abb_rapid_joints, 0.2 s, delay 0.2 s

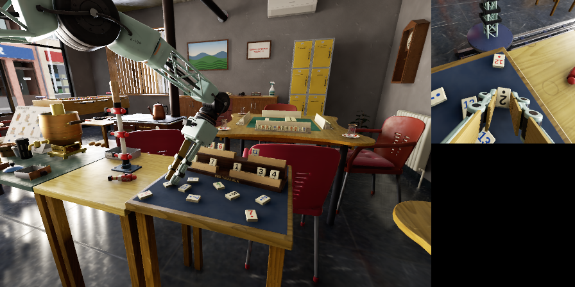R joints 24 79 43 6 95 8, 834 -327 31, -50 34 -80, 55 83 0, 28. Torso joints 150. Base. Camera 238 -716 370, 90 33 -29, 34 -94 -1
MoveAbsJ [24.3,78.7,43.3,5.7,94.9,7.9], vmax, fine, tool0;
g_MoveTo 28.1;
Set_torso [150.4];
Set_base [0.0,0.0,0.0];

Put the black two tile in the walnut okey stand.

MoveAbsJ [24.3,75.8,46.4,5.5,93.0,7.0], vmax, fine, tool0;
g_MoveTo 23.7;
Set_base [0.1,0.0,0.0];
